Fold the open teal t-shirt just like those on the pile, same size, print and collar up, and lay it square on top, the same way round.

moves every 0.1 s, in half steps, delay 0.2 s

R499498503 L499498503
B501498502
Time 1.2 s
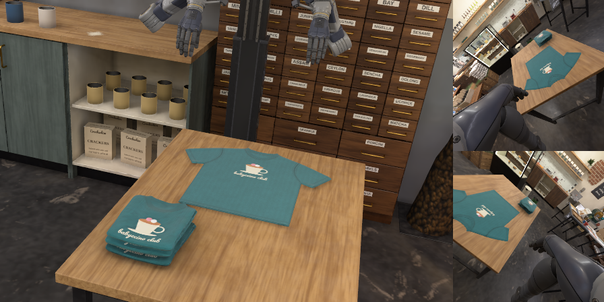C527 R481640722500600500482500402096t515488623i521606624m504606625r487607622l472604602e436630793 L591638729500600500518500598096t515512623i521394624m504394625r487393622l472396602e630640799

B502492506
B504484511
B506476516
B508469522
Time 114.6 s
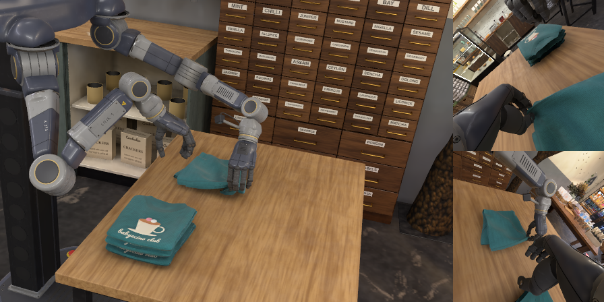C527 R477676582500600500594500535044t515517624i521576625m504576625r487577622l472579609e407672531 L523705595500600499526501597000t516457622i521441625m504444624r488446622l472444609e482647676

L502456513
L503456515i500513496r500501500e508478512
L502456518t502484493m500504498l501501500e509476513
L502458518
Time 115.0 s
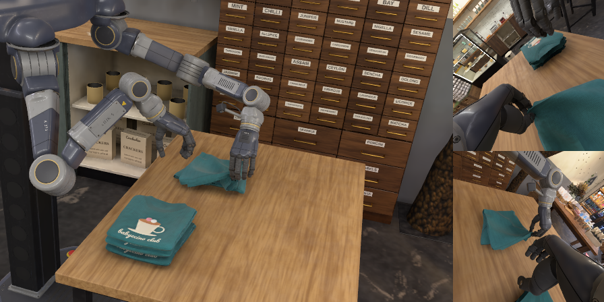C527 R477676582500600500594500535044t515517624i521576625m504576625r487577622l472579609e407672531 L524696597500600499526501597000t516457622i520441625m504445624r488447622l472445609e483645679

L503458519i499513495r500501500
L504460521l500501500
L506464523
L503466522
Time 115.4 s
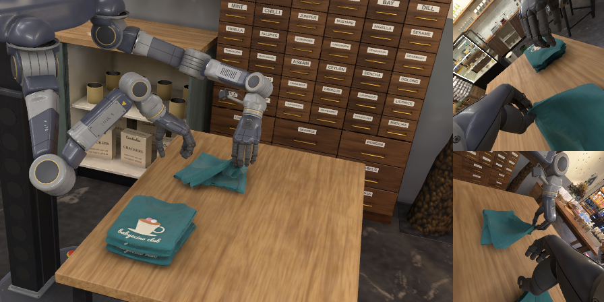C527 R477676582500600500594500535044t515517624i521576625m504576625r487577622l472579609e407672531 L525687601500600499526501597000t516457622i521442626m504446624r488448622l473446609e484640683

L504468524
L507470524
L504472521
L503476519
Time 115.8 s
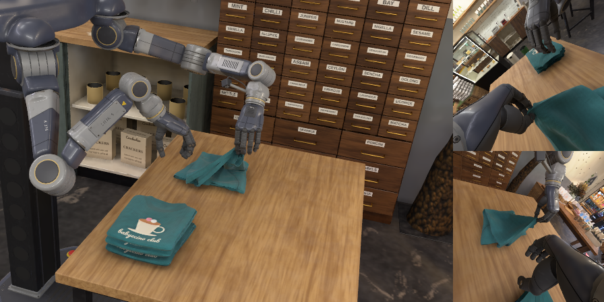C527 R477676582500600500594500535044t515517624i521576625m504576625r487577622l472579609e407672532 L527679606500600499526501597000t516457622i520442626m504446624r488448622l473447609e485637686

L502480521e503482512
L502484518e502484511
L503486515e501494504
hold
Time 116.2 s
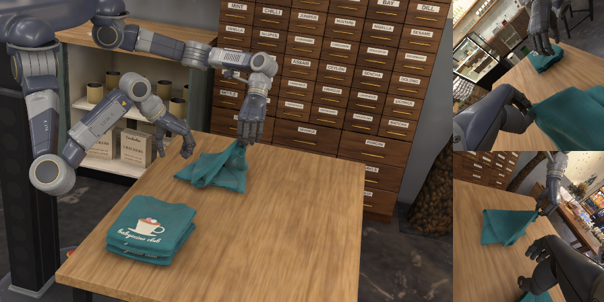C527 R477676582500600500594500535044t515517624i521576625m504576625r487577622l472579609e407672531 L528674610500600499526501597000t516457622i520442626m504446624r488448622l473447609e485634690

hold
hold
hold
hold
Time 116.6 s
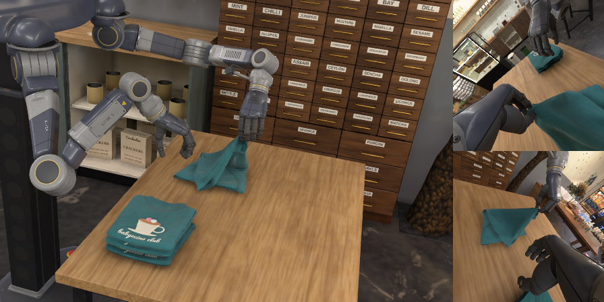C527 R477676582500600500594500535044t515517624i521576625m504576625r487577622l472579609e407672531 L529672612500600499526501597000t516457622i520442626m504446624r488448622l473447609e485634691

hold
B500507500
B500520500
B500535499
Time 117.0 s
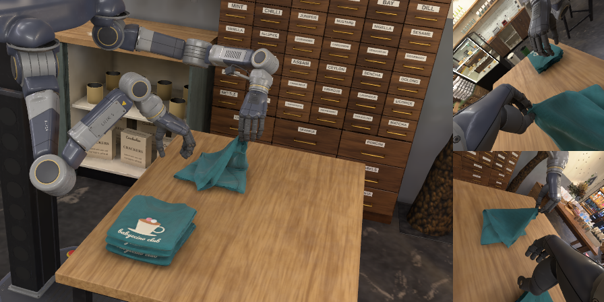C527 R477676582500600500594500535044t515517624i521576625m504576625r487577622l472579609e407672531 L529672612500600499526501597000t516457622i520442626m504446624r488448622l473447609e485634691

B500546500
B500551500
B500549500
B500539500
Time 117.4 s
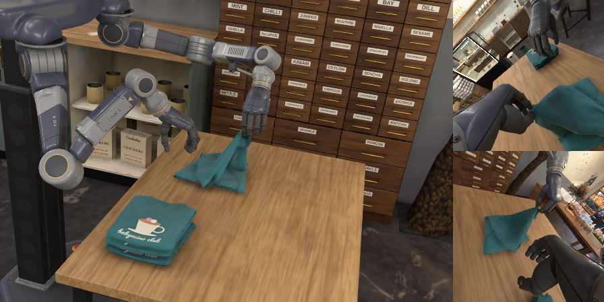C527 R480676594500600501594499535044t515517624i521576625m504576625r487577622l472579609e411672545 L532672624500600499526501597000t516457622i520442626m504446624r488448622l473447609e489634704

B500524500
B500509500
hold
R496500493
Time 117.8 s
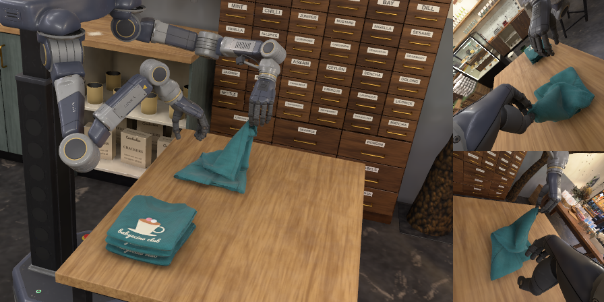C527 R486675613500600499594500535044t515517624i521576625m504576625r487577622l472579609e415672562 L538672644499600498526502597000t516457622i520442626m504446624r488448622l473447609e494634721

hold
hold
hold
hold
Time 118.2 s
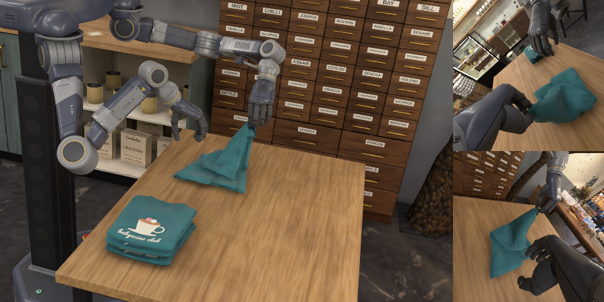C527 R485676611500600501594500534044t515517624i521576625m504576625r487577622l472579609e415672562 L537672641500600499526501597000t516457622i520442626m504446624r488448622l473447609e494634721

L497498499
hold
hold
hold
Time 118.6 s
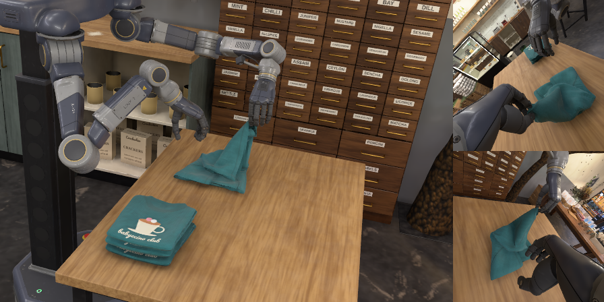C527 R485676612500600500594500535044t515517624i521576625m504576625r487577622l472579609e415672562 L537672642500600499526501597000t516457622i520442626m504446624r488448622l473447609e494634721

R507500500500502500500t500505500i500495500m500495500r500495500l500496500 L499498506
R518500498500506500500 L498498508500498500500
R525500498500508500500t500501500i500499500m500499500l500496500 L499500510500496500500
R528500498500508500500t500507499i500497499m500499499r500498500 L501500512500496500500
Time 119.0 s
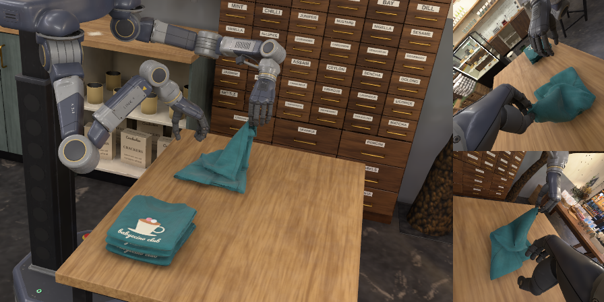C527 R486676612500600500594500534042t515518624i521575626m504575625r487576622l472578609e416672562 L537672643500600499526501597000t516457622i520442626m504446624r488448622l473447609e494634721

R529502497500510500500t500502500i500499500m500498500 L503498515500496500500
R534504497499512498500t500505500i500496500m500498500 L501498516500494500500
R538506496499512498500t501509498i500494499m500496500 L501498516500494500500
R540508495499512498500t500498500i500501500m500499500 L502498518500494500500
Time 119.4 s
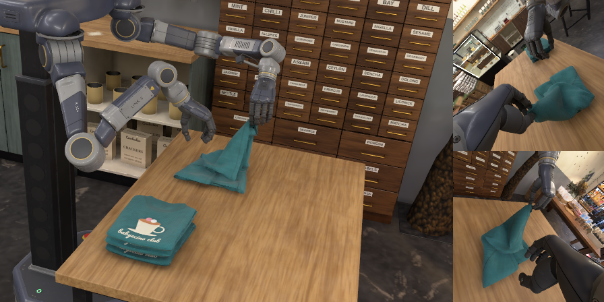C527 R492676611500600500596500528032t515524624i521571625m504572625r487571622l472574609e420671562 L538672645500600499523501597000t516457622i520442626m504446624r488448622l473447609e493634723

R540510495502514499500i500503500m500501500 L502498518500494500500
R543512496502516499500 L501498519500494500500
R544514494499516498500 L502498521500494500500
R545514496499516498500e525488505 L503498522500494500500
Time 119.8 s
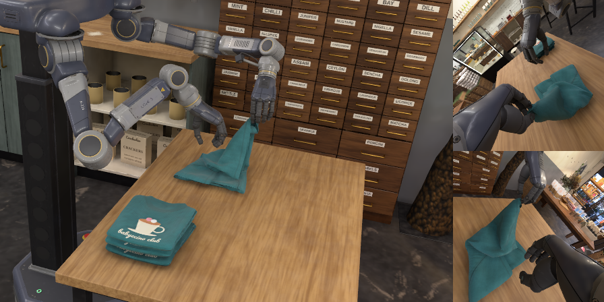C527 R502678610500600500598500518029t515525624i521570625m504570625r487571622l472574609e425669564 L539672649500600499518501598000t516457622i520442626m504446624r488448622l473447609e493635727

R545516496500516500500 L504498521500494500500
R547518495499516498500 L504498521500492500500
R547522495499516498500 L502498521500492500500
R548524497501516497500 L502498521500494500500
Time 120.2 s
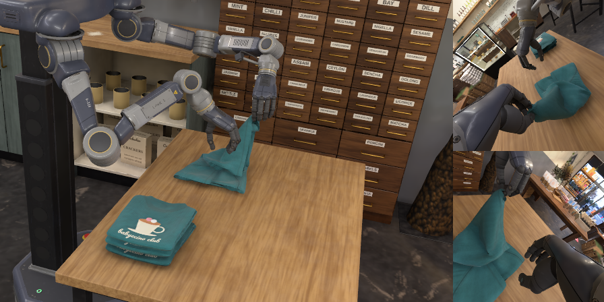C527 R512682609500600500600500505033t515523624i521571625m504571625r487571622l472574609e430667566 L540672653499600499513501599000t516457622i520442626m504446624r488448622l473447609e492636731

R545528496501516497500 L502498521500494500500e497496514
R540530495500514500500 L502498521500494500500
R529530497500514500500 L502498518502494499500
R519530499499514498500 L502498518500494500500
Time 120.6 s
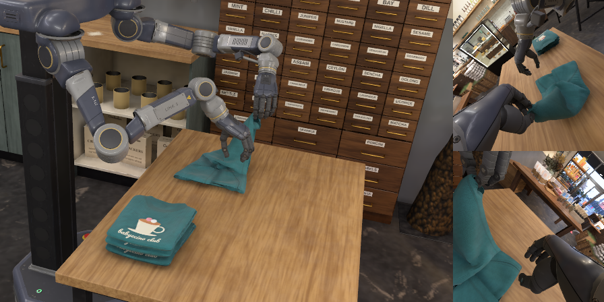C527 R524688608501600500600499493033t515523624i521571625m504571625r487571622l472574609e436666570 L541672658499600498508502600000t516457622i520442626m504446624r488448622l473447609e490636735

R509532499499512498500 L501498516500494500500
R503530498499510498500 L502496513
R500530500502510499500e497506507 L501498512500496500500
R500530500502510499500 L501498512500496500500
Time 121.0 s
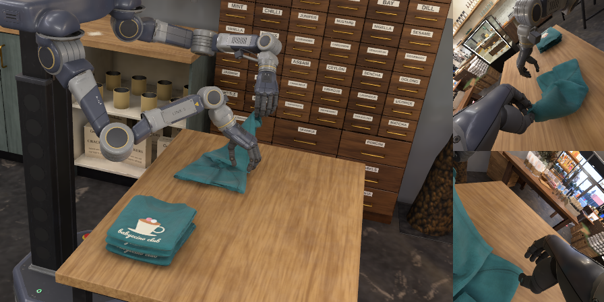C527 R529695608501600499599499483033t515523624i521571625m504571625r487571622l472574609e438667573 L542672662499600499503501600000t516457622i520442625m504446624r488448622l473447609e489636738

R499524498499508498500 L499498510500496500500
R497520499500506500500 L500498507
R497512499
hold
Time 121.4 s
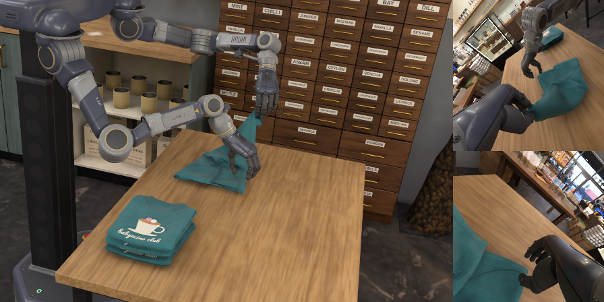C527 R530701608502600500597498476033t515523624i521571625m504571625r487571622l472574609e437669575 L542672665499600499500501600000t516457622i520442625m504446624r488448622l473447609e488636739

hold
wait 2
R497504499
R497510499
R496516498
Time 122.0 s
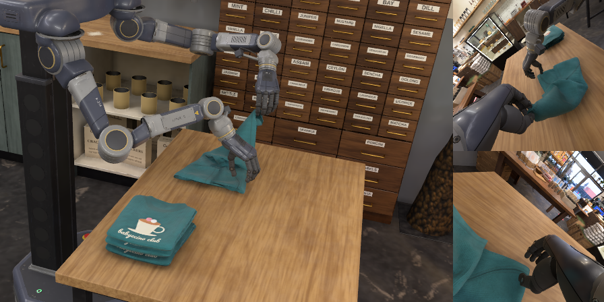C527 R529703608501600500597499474033t515523624i521571625m504571625r487571622l472574609e436670575 L543672665499600499500501600000t516457622i520442625m504446624r488448622l473447609e488637740

R496520498
R496522498
R496520498
R496516498
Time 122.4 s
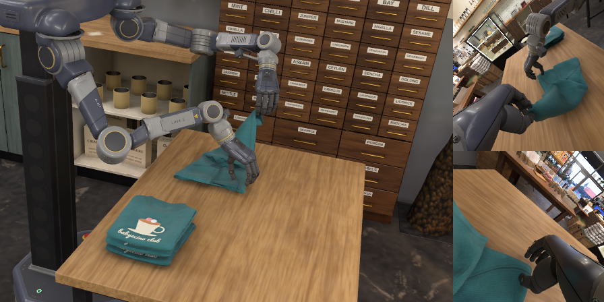C527 R529707608501600500597499475033t515523624i521571625m504571625r487571622l472574609e435671576 L543672665499600499500501600000t516457622i520442625m504446624r488448622l473447609e488637740

R496514498
hold
hold
R498498501
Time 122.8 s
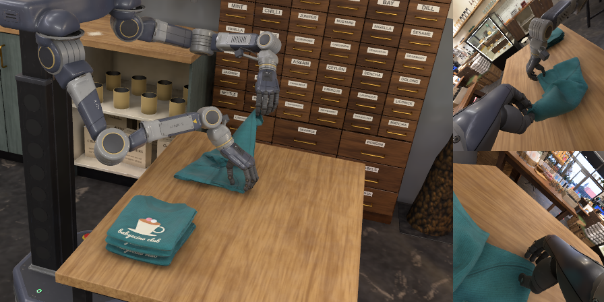C527 R529711607501600500597499475033t515523624i521571625m504571625r487571622l472574609e434673576 L543672665499600499500501600000t516457622i520442625m504446624r488448622l473447609e488637740

hold
hold
R497502499
R497506499
R497506499
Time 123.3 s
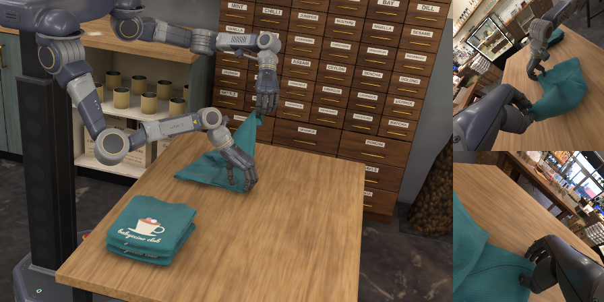C527 R529711607501600500597499475033t515523624i521571625m504571625r487571622l472574609e434673577 L543672665499600499500501600000t516457622i520442625m504446624r488448622l473447609e488637740

R497508499
R497510499t500500501
hold
Rt501503500i500499500m500499500r500495500l500494500
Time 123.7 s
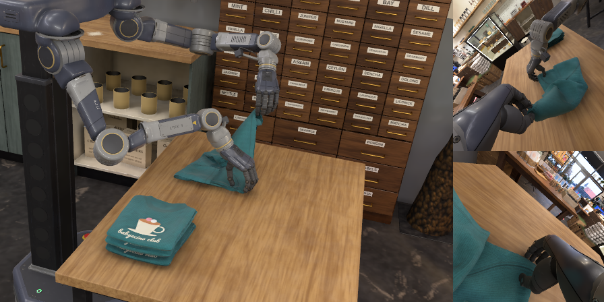C527 R529712607501600500597499475033t515523624i521571625m504571625r487571622l472574609e433673577 L542672665499600499500501600000t516457622i520442625m504446624r488448622l473447609e488636740

Rt501507499i500497500m500498500
Rt501505499
Ri500499500r500498500l500498500
Rt501502500m500499500r500498500l500498500
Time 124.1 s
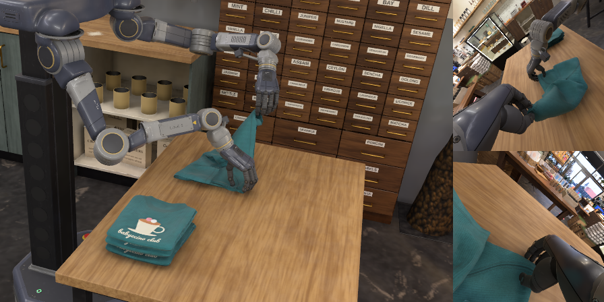C527 R529712607501600500597499475029t514525624i521569625m504570625r487567622l472569609e433673577 L542672665499600499500501600000t516457622i520442625m504446624r488448622l473447609e488637739

Rt501503500i500499500
Rt501505500i500498500m500498500
Rt501508498i500496499r500499500
Rt502514497i500493499m500496499r500499500l500499500
Rt502517495i500492498m500495498r500498500l500498500
Rt502516495i500492498m500494498
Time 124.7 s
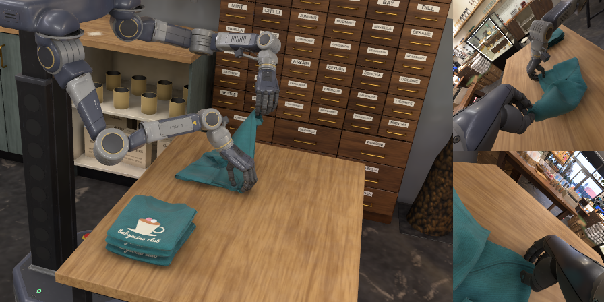C527 R529712607501600500597499475021t515530623i521566625m504567625r487564622l472566609e433673577 L542672665499600499500501600000t516457622i520442625m504446624r488448622l473447609e488637739

Rt501510497r500497500l501497500
R497504499t500504499m500497500 L496498501
R497506499t500501500i500499500r500498500l500498500
R497508499t500498501i500500501m500499501r500498500l500498500
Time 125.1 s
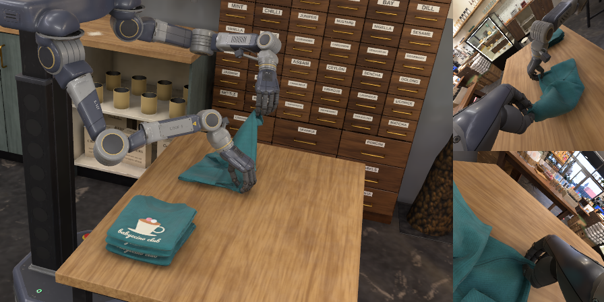C527 R529713607501600500597499475004t516542620i521560623m504562623r487562622l472564609e433673577 L543672665499600499500501600000t516457622i520442625m504446624r488448622l473447609e488637739

Rt499496502i500501501m500500501
Rt499494503r500498500
R497510499t499495502l500499500
Rr500498500l500499500
Rt499497501i500499500m500499500l500499500
Rt500502500i500496499m500498499
Rt501508498i500492498m500496499
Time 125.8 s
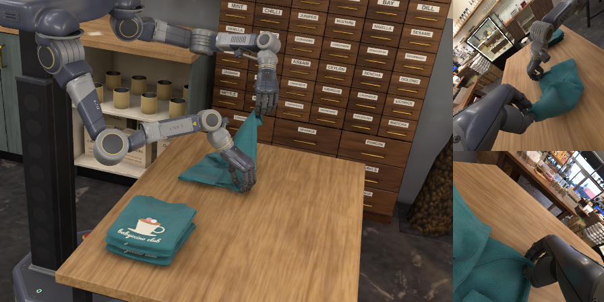C527 R529713607502600500597498475006t516540621i521561625m504562625r487558622l472560609e433673577 L542672665499600499500501600000t516457622i520442625m504446624r488448622l473447609e488637740

R494508499t501512495i499491497m500495498
Rt501512495i499491497r500499500l500499500
R497510499t501512495m500495498r500498500
Rl500499500
Rl500499500
Rt501512495m501495499
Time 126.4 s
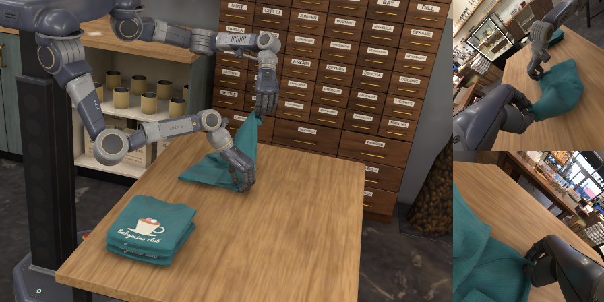C527 R529713607502600500597498475002t516542621i520559624m504560624r487557622l472559609e433673577 L542672665499600499500501600000t516457622i520442625m504446624r488448622l473447609e488637740

hold
Ri500490497
Rt501513495
Rr500499500l500499500
R496508498m500495498
R496502498 L500496500500498500500
R497494495 L499492503
R496486493 L498490504501498497500
R496478493t501514494i499489496r500499500 L498488504
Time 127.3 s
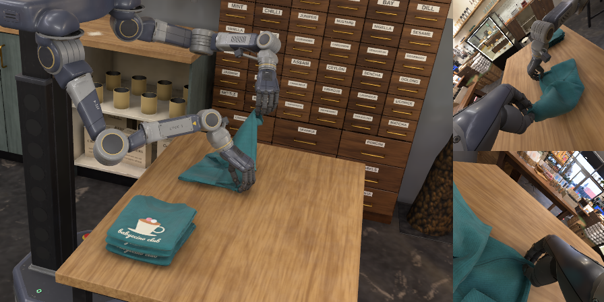C527 R529712607501600500597499475002t516542621i521559625m504559625r487556622l472557609e433673577 L543671665499600498499502600000t516457622i520442625m504446624r488448622l473447609e488637740

R494474494m500495498 L498486504500496500500
R496472493 L498486504
R496470493l500499500 L499486506500498500500
R496468493 L499484506500496500500
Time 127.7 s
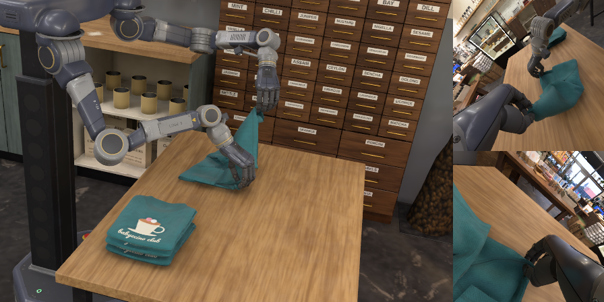C527 R528708606501600500597499474002t516542621i520559625m504559624r487555622l472557609e433673576 L543669666500600499497501600000t516457622i520442625m504446624r488448622l473447609e488636741

R496466491 L499484506500496500500
R496464491 L499482506500496500500
R496462491 L499482506500496500500
R495460489 L498480504500496500500e501484504
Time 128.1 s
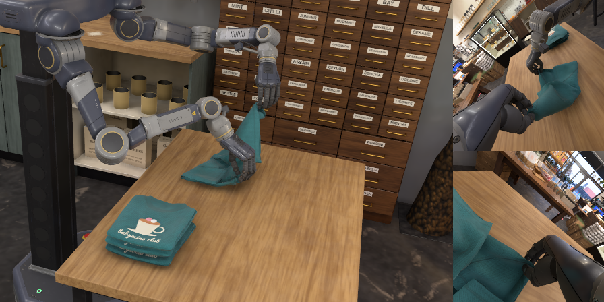C527 R528701604501600500597499474002t516542621i520559625m504559624r487555622l472556609e434671574 L543666668500600499495501600000t516457622i520442625m504446624r488448622l473447609e488634742

R495458489 L499480503500496500500
R494460487e512480485 L501480504500496500500
R496458486 L501478504500496500500
R496456486 L499476503500494500500
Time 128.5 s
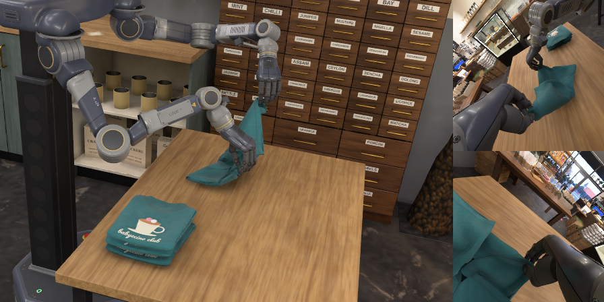C527 R527692602501600500597499475002t516542621i520559625m504559624r487555622l472556609e436668573 L544662668500600498492502600000t516457622i520442626m504446624r488448622l473447609e488632743

R494454484 L501478502500494500500
R494454484 L502478503500496500500
R495454482 L502476503502496499500
R495454482498500501500 L501476502502494499500
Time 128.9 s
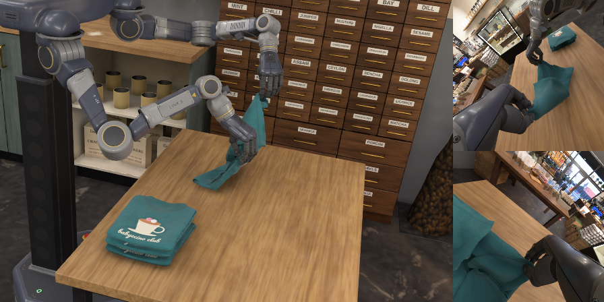C527 R527682598501600500597499474002t516542621i520559625m504559624r487555622l472556609e438664570 L544657669500600498488502599000t516457622i520442625m504446624r488448622l473447609e488630743

R495454482 L503476501500494500500
R494454484 L504476502500496500500
R494454484e508472487 L503476501500496500500
R494454484 L502478499500494500500
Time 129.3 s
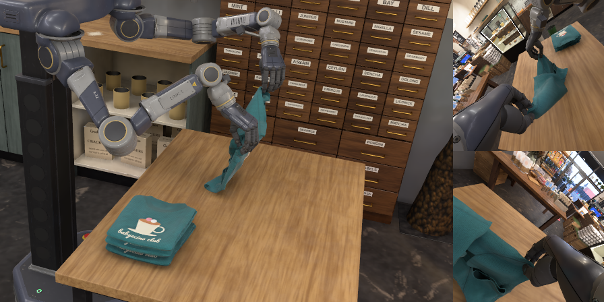C527 R526672595501600499597499474002t516542621i520559625m504559624r487555622l472556609e440660567 L546652670500600499484501599000t515457622i520442625m504446624r488448622l473447609e488627743

R494456484 L503478501500494500500
R497456488 L503478501500496500500
R498456487 L503478501500496500500
R499458488 L504480499499494498500
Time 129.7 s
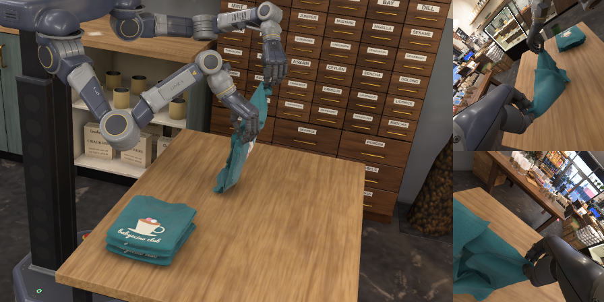C527 R526662591501600499597499474002t516542621i520559625m504559624r487555622l472556609e442654565 L547647670500600499480501598000t515457622i521442625m504446624r488448622l473447609e489624743

R501460490 L504480499
R501460490 L503480498500496500500e504482492
R502462489 L503482498500496500500e506482491
R503464491e506484498 L503482498500496500500e503486491
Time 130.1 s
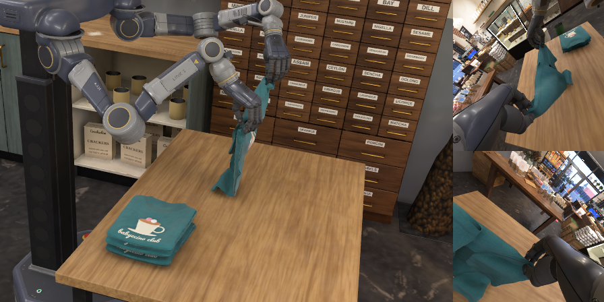C527 R526653589501600499597499474002t516542621i520559625m504559624r487555622l472556609e444648564 L548643670500600498477502597000t515457622i521442625m504446624r488448622l473447609e489621742

R503464491e509472496 L502482499500496500500
R503466493e509470496 L503486501
R503470493 L504486499500496500500
R503474493 L503486498
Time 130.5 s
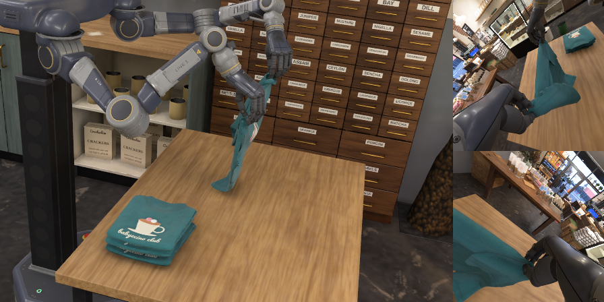C527 R527645587501600499597499474002t516542621i520559625m504559624r487555622l472556609e447643563 L549639669500600498474502596000t515457622i521442625m504446624r488448622l473447609e490618741

R503474493 L502488499502498499500
R503476493 L500488500502498499500
R501480494 L500490500500498500500
R499482496 L502492499
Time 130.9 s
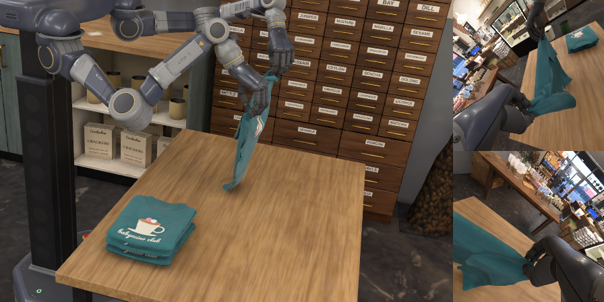C527 R529640585501600499597499475002t516542621i520559625m504559624r487555622l472556609e449638563 L551637669500600499472501596000t515457622i521442625m504446624r488448622l473447609e490616740

L500494500500498500500
hold
hold
hold
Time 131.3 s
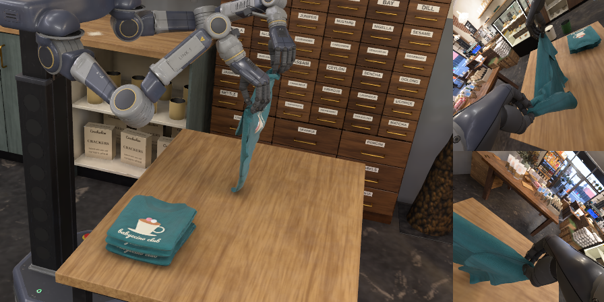C527 R529637585501600499597499474001t516542621i520559625m504559624r487555622l472556609e450635564 L551635669500600499470501596000t515457622i521442625m504446624r488448622l473447609e491615739

hold
R498496501 L497496499
R498486501e500484500 L497486499e502488496
R497470499e500468500 L496470501e501472497
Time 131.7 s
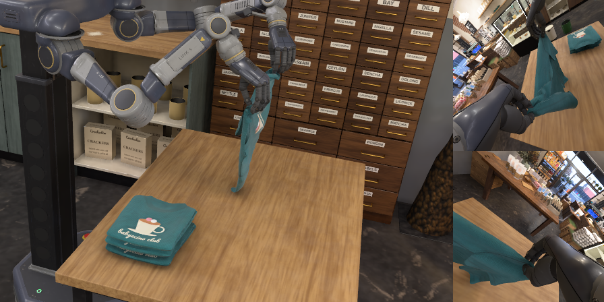C527 R529637585501600499597499474001t516542621i520559625m504559624r487555622l472556609e449635564 L551635669500600499470501595000t515457622i521442625m504446624r488448622l473447609e490615739

R496456498e500458500 L496458501e501458497
R496448501e504452502 L497448502e501452494
R497444499e504450502 L498444501e502450492
R497454499e504456502 L497454499e503458493
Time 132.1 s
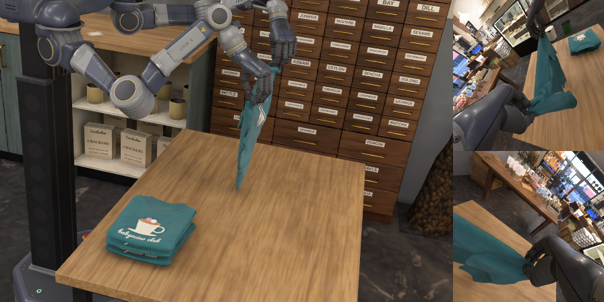C527 R529629585501600499597499474001t516542621i520559625m504559624r487555622l472556609e450629563 L551628669500600499470501595000t515457622i521442625m504446624r488448622l473447609e490609739

R497460499e501460502 L497460499e501462494
R498460501e501460502 L497460499e502462496
R497458499e501458502 L497458499e502460496
R496466501e498464501 L497466502e502462499
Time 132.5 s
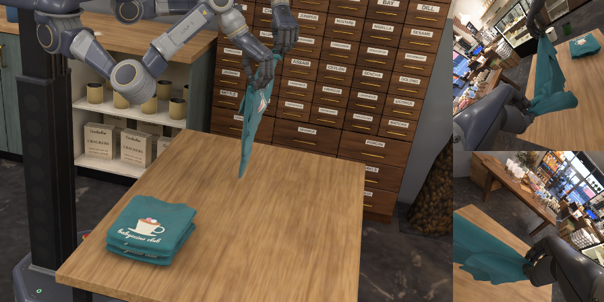C527 R529619585501600499597499474001t516542621i520559625m504559624r487555622l472556609e450619564 L551618669500600499470501595000t515457622i521442625m504446624r488448622l473447609e491599739

R496480501e497476499 L497480502e500474500
hold
L497498499
hold
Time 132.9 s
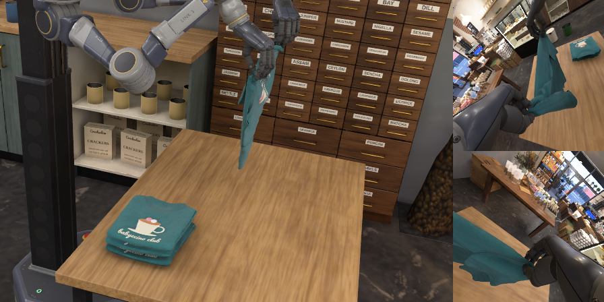C527 R529613585501600499597499474001t516542621i520559625m504559624r487555622l472556609e449611563 L551612669500600499470501595000t515457622i521442625m504446624r488448622l473447609e490591739

hold
R497496499
hold
hold
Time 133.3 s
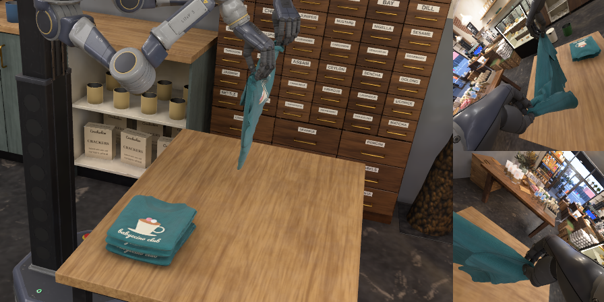C527 R529613585501600499597499474001t516542621i520559625m504559624r487555622l472556609e449611563 L552612669500600499470501595000t515457622i521442625m504446624r488448622l473447609e490591739

hold
hold
hold
hold
hold
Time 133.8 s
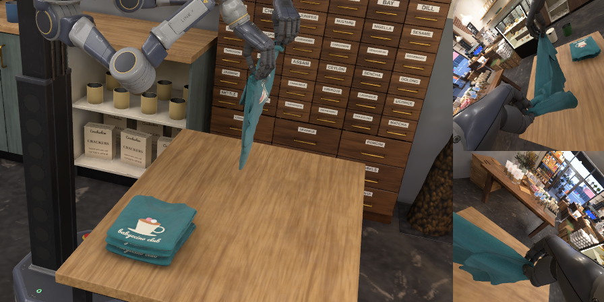C527 R529613585501600499597499474001t516542621i520559625m504559624r487555622l472556609e449611563 L551612669500600499470501595000t515457622i521442625m504446624r488448622l473447609e490591739

hold
hold
hold
hold
hold
